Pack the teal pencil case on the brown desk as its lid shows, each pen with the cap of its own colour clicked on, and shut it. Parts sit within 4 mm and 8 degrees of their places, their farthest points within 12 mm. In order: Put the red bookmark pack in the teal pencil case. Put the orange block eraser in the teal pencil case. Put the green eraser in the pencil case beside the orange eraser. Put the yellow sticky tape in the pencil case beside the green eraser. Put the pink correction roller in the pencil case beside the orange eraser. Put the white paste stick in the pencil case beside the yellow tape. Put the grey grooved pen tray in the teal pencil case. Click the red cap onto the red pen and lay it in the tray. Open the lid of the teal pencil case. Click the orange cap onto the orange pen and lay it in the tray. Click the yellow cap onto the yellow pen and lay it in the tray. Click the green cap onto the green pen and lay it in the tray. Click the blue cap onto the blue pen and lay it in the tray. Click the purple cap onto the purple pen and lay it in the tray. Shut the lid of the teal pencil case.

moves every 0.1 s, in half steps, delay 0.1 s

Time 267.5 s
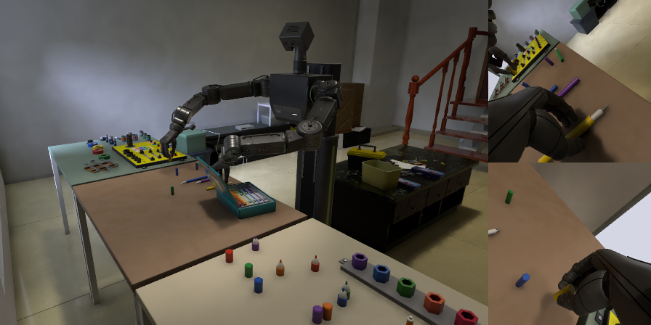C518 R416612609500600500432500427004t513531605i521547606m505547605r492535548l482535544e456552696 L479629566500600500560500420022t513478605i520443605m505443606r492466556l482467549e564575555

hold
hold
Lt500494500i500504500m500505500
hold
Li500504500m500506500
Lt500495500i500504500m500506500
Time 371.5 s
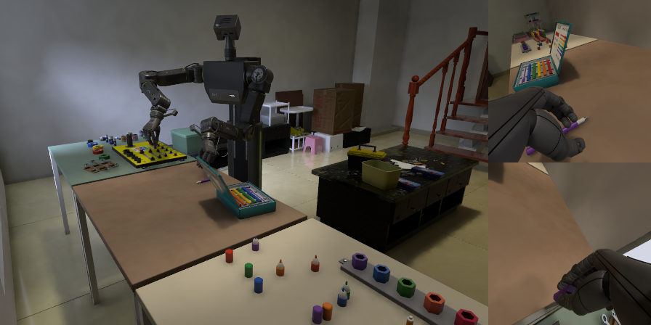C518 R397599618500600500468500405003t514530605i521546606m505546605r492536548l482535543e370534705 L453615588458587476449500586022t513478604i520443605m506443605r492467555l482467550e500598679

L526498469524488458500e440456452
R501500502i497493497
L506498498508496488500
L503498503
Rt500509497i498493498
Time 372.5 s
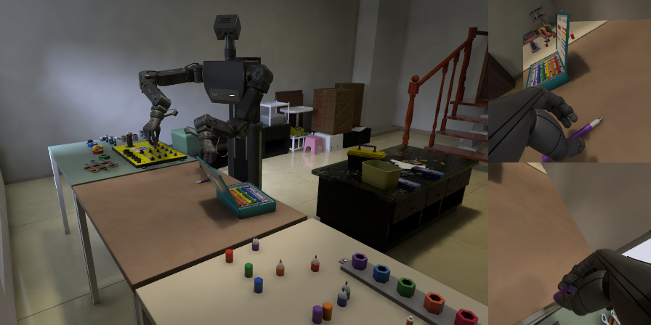C518 R397599618500600500468500405003t513530605i520546606m505546605r492536548l482535543e370534705 L457615584477596485446500584022t513478604i520443605m506443605r492467555l482467550e493593673

L550452457500554500500e577504442
L576442438500570500500e607496416
L589434426500580500500e635482397
L583432434499582496500e647464392
L567432453499576493500e644448397
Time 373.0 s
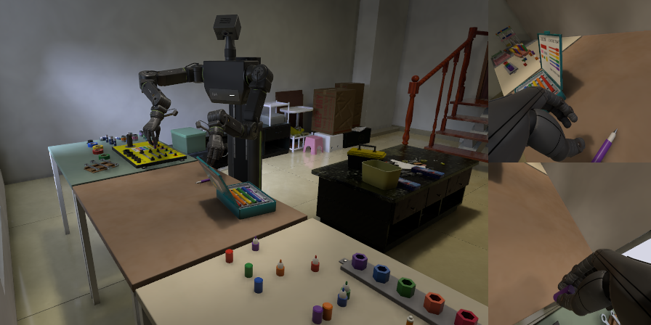C518 R397599618500600500468500405003t513530605i520546606m505546605r492536548l482535543e370534705 L468606574474597496483500599022t513478604i520443605m506443605r492467555l482467550e513592658

L541436480498568489500e631436411
L515438505498562486500e615428422
L479434540497550481500e611408420
L448430568495538478500e600378411
L429434590495522475500e581346404
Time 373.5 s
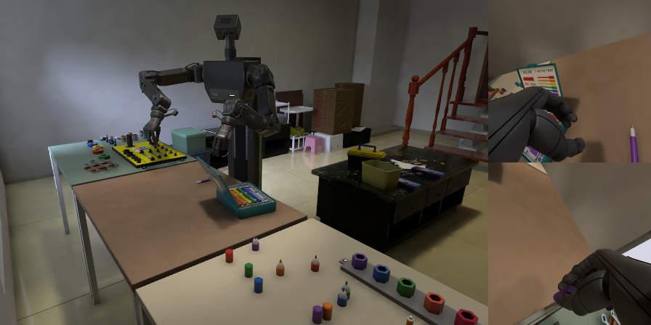C518 R397599617500600500468500405003t513530605i520546606m505546605r492536548l482535543e370534705 L471592574485599503529502596022t513478604i520443605m506443605r492467555l482467550e537577642

L429444595496510477500e551326406
L447454580499502480500e522332421
R500498503 L470462555498498483500e506356442
L489472530e500400466
hold
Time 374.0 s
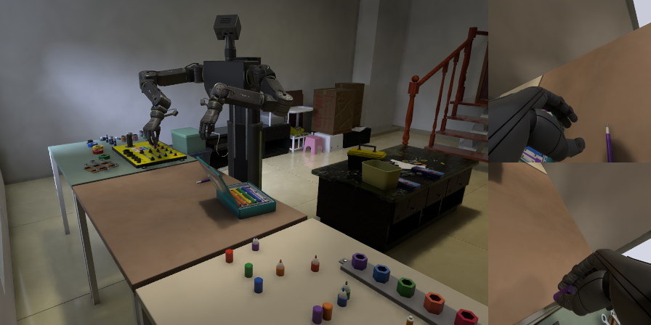C518 R397599618500600500468500405003t513530605i520546606m505546605r492536548l482535543e370534705 L461583587498600500533501594022t513478604i520443605m506443605r492467555l482467550e543548627

hold
hold
hold
hold
hold
hold
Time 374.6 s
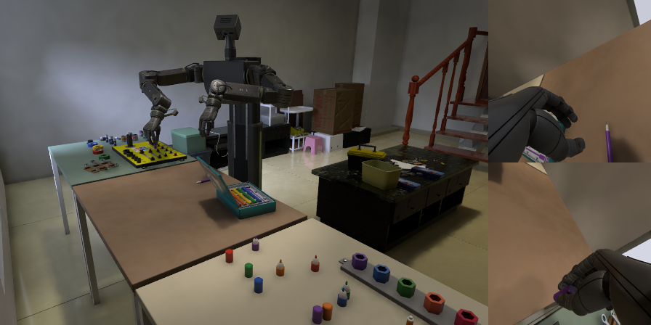C518 R397599618500600500468500405003t513530605i520546606m505546605r492536548l482535543e370534705 L461581588500600500532500595022t513478604i520443605m506443605r492467555l482467550e543545627

L498498504
hold
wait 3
L500498503e496484495
Le501458492
L500498503e501436489
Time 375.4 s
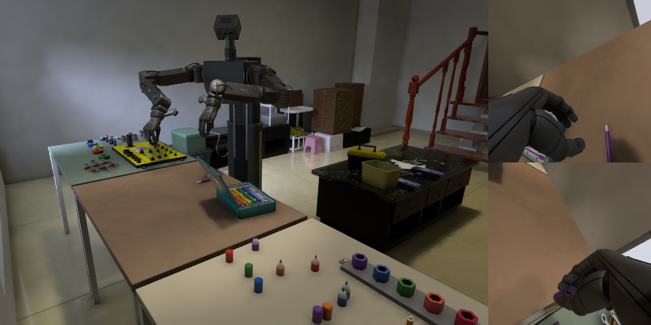C518 R397599617500600500468500405003t513530605i520546606m505546605r492536548l482535543e370534705 L460581588500600500532500595022t513478604i520443605m506443605r492467555l482467550e543543626

Le498422489
Le498418491
Re502498499 Le492412494
Le489412496
Le483410499
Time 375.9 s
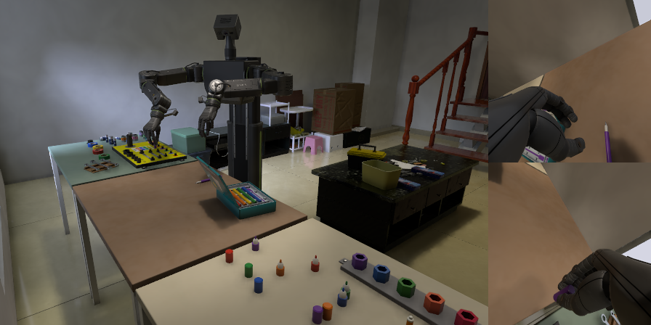C518 R397599618500600500468500405003t513530605i520546606m505546605r492536548l482535543e370534705 L460582589499600500532500595022t513478604i520443605m506443605r492467555l482467550e543527625

L501498502e479410503
Le480426504
hold
hold
hold
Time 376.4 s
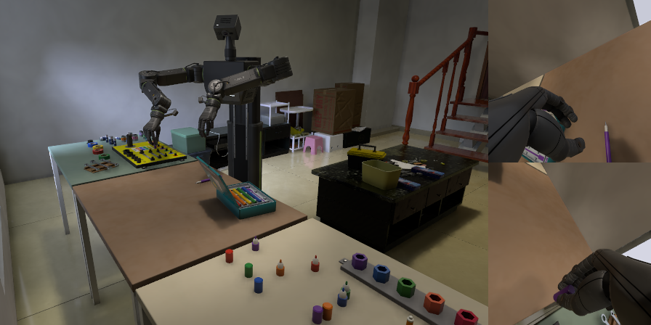C518 R397599618500600500468500405003t513530605i520546606m505546605r492536548l482535543e370534705 L460581588499600500532500595022t513478604i520443605m506443605r492467555l482467550e540515625

hold
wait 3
Re502504499 L501496502e497506500
R501496502e500508500 Le498510501
Re498514501 Le501516502
Re498518501 Le503520503
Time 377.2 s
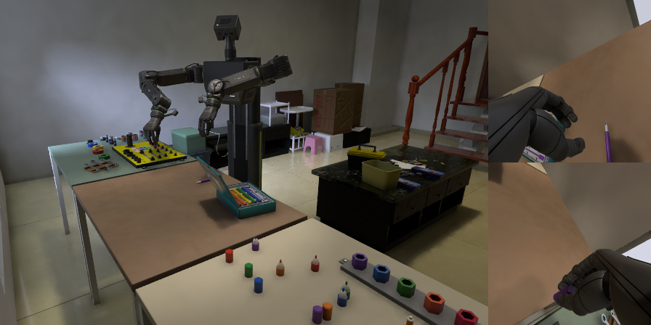C518 R397599617500600500468500405003t513530605i520546606m505546605r492536548l482535543e370535705 L461581588499600500532500595022t513478604i520443605m506443605r492467555l482467550e540516625

Re497520503 Le501524504
R500498503e497524503 Le502528506
Re497526503 Le502532506
Re497528503 Le502534506
Re497528503 Le502534506
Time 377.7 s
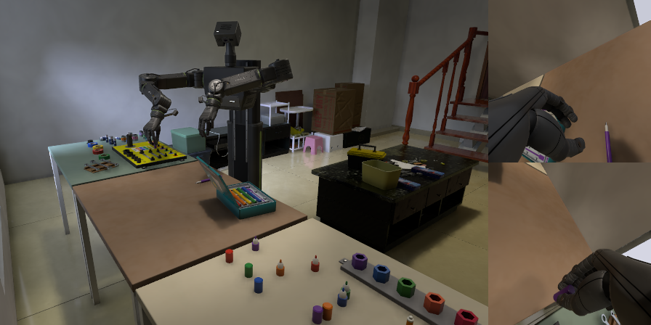C518 R397599617500600500468499405003t513530605i520546606m505546605r492536548l482535543e369540706 L461581588499600500532500595022t513478604i520443605m506443605r492467555l482467550e542521626

Re500530503 Le501534507
Re500530503 Le501536507
Re500530503 Le500536506
Re501528502 L500500503e500532506
Re501524502 Le498528504
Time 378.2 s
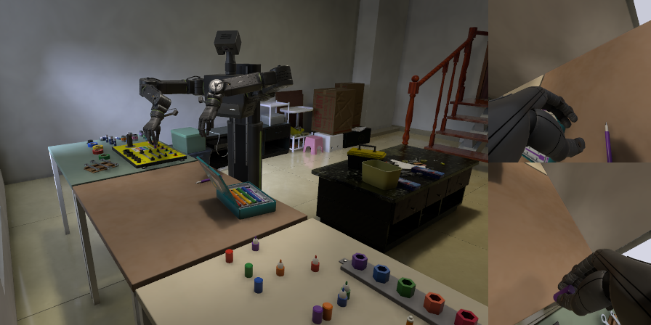C518 R397599618500600500467500405003t513530605i520546606m505546605r492536548l482535543e368545707 L461581588499600500532500595022t513478604i520443605m506443605r492467555l482467550e543527628

R501500502e502520499 Le497524503
Re502516499 Le497518503
L501500502
hold
hold
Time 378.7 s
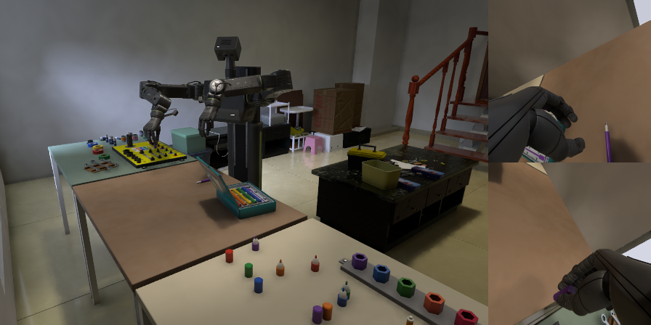C518 R397599617500600500468500405003t513530605i520546606m505546605r492536548l482535543e369548707 L460581588499600500532500595022t513478604i520443605m506443605r492467555l482467550e543531629

hold
R491492511
R479482521
R459464535
R440448549
